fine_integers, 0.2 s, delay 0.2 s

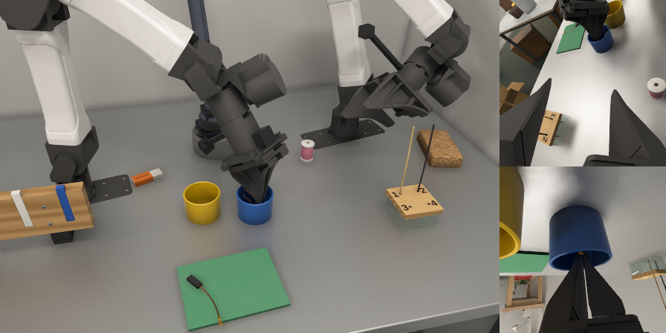R 242 2 45, 48 30 -82, -51 86 1, 4. L 197 221 154, 35 -84 -42, -77 0 -64, 75. Camera 760 -221 525, -75 30 -59, 38 93 0
24245,244,4499,-6739,24592,2313,378,19657,22119,15384,13923,-20562,15558,7500

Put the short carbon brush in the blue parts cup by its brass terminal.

24228,191,4419,-6770,24612,2322,1460,19657,22119,15384,13921,-20562,15557,7500
